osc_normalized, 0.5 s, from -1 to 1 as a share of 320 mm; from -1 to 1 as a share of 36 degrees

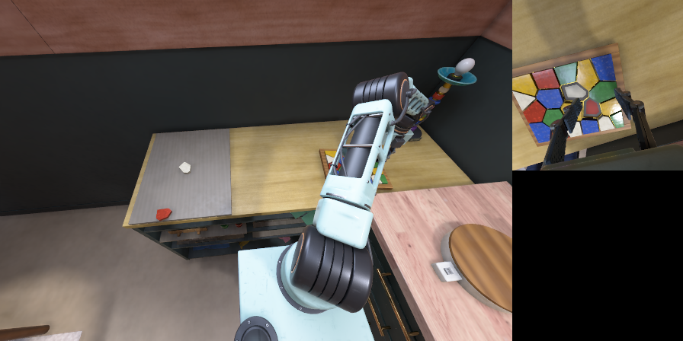R 467 -467 890, -1 0 -100, -9 -100 0, 76. Base. Head -6 54. Camera -8 127 1540, 58 -6 -81, -10 -100 0

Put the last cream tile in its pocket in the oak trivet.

[0.035, 0.379, 0.032, 0.008, -0.001, 0.559, -0.10, 0.000, 0.000, 0.000, 0.000, 0.000]
